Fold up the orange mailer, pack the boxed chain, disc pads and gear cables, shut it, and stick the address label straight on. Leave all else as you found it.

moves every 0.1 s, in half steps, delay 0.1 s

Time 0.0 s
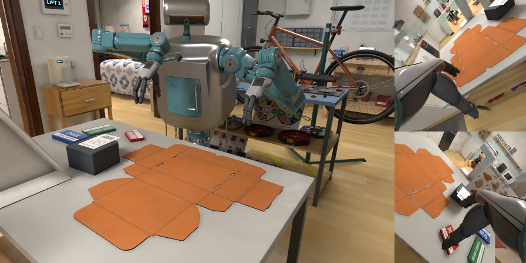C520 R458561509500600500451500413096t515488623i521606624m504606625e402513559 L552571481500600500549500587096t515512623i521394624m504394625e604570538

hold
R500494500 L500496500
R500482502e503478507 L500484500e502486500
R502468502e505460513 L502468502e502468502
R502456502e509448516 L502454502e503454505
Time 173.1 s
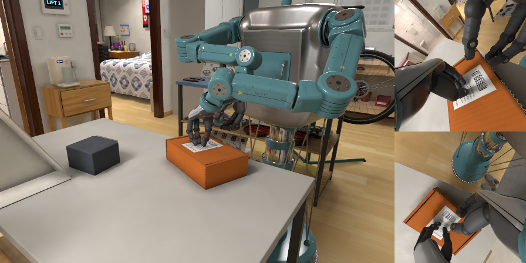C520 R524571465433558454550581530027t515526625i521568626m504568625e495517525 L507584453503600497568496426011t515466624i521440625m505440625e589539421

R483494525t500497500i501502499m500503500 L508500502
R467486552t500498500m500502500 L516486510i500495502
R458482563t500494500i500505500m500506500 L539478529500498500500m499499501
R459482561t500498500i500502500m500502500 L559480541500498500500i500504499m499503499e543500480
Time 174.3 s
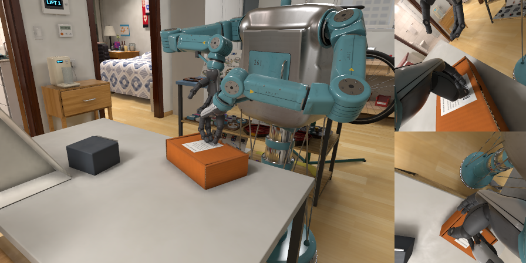C520 R501563495433558453550581529056t515512625i521582625m504582625e476510559 L517584459504600496568495427010t515466624i521441625m504441625e597541418

Rt500499500 L506454479t500504500
L512448462t500503500i500497500m500498500
L518450451t500505500i500496500m500496500
L522454441t500502500i500499500m500499500
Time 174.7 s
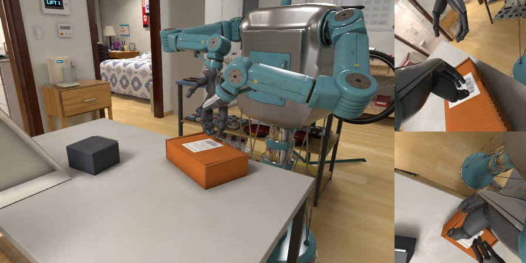C520 R501563495433558454550581530058t515510625i521583625m504583625e476510559 L519574452503600496568495427019t515470624i521436626m504436626e599535414

L526460436t500507500i500494500m500494500
L524462432t500502500i500498500m500498500
L525462430t500506500i500494500m500494500
L527464430t500501500i500499500m500499500
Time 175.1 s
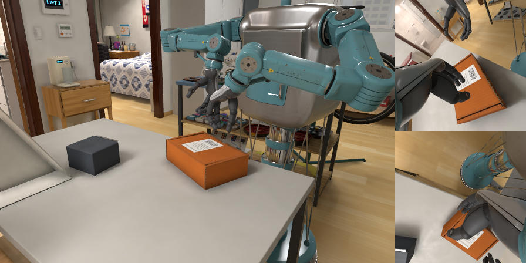C520 R501563495433558454550581530058t515510625i521583625m504583625e476510559 L525565438503600496568495427029t515475624i521432626m504431626e606530409

L527464430t500506500i500494500m500494500
L526466434t500508500i500492500m500492500
L516480461
L505494487
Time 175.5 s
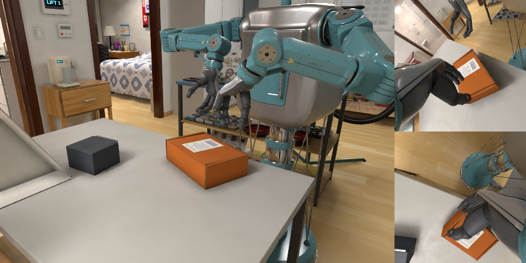C520 R501563495433558454550581530058t515510625i521583625m504583625e476510559 L530559425503600497568495427045t515483624i521423626m504423626e611525407

hold
hold
L500500500
hold
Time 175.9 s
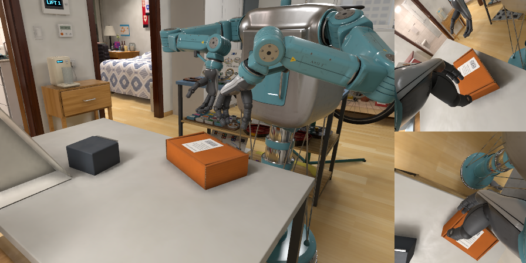C520 R501563495433558454550581530058t515510625i521583625m504583625e476510559 L530559425504600496568495427047t515484624i521422626m504422626e611525407

hold
hold
hold
hold
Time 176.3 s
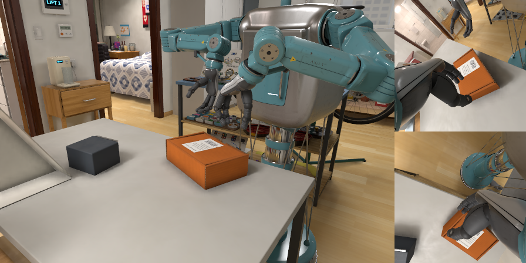C520 R501563495433558454550581530058t515510625i521583625m504583625e476510559 L530559425504600496568495427047t515484624i521422626m504422626e611525407

hold
hold
hold
hold
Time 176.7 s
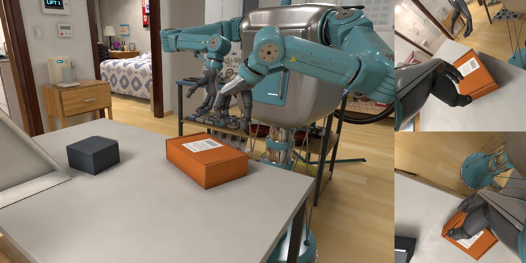C520 R501563495433558454550581530058t515510625i521583625m504583625e476510559 L530559425504600496568495427047t515484624i521422626m504422626e611525407

done
